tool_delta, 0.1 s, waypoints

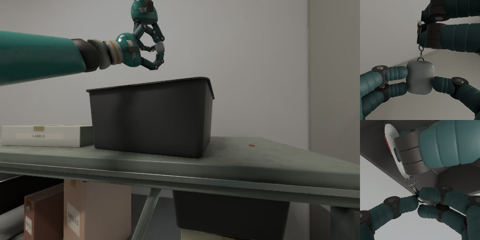R -115 -269 473, 6 87 48, -87 29 -41, 0, tips 0 -10 130, 12 7 131, -12 4 129. L -71 -260 430, 72 -42 54, -16 -87 -47, 29, tips 0 23 129, 12 -23 132, -12 -23 132. Camera 101, 0 -1 100, 100 0 0

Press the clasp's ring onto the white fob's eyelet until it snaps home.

R500500500500500500501t500503498i500498499m500501500 L500500500500500502485t500488494i500509496m500510496
